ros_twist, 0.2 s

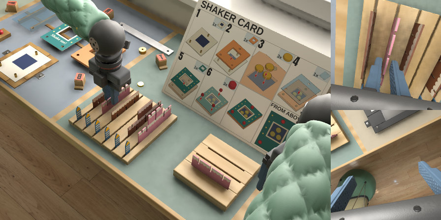R 633 -577 283, 0 0 -100, 0 -100 0, 110. L 647 8 53, 0 0 -100, 23 -97 0, 15. Camera 223 -719 903, 45 52 -73, 79 -61 5

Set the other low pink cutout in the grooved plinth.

right_twist: {linear: {x: 0.000, y: 0.000, z: 0.000}, angular: {x: 0.00, y: 0.00, z: 0.00}}
right_gripper: {position: 0.110}
left_twist: {linear: {x: -0.001, y: 0.002, z: -0.002}, angular: {x: 0.00, y: 0.00, z: 0.00}}
left_gripper: {position: 0.000}
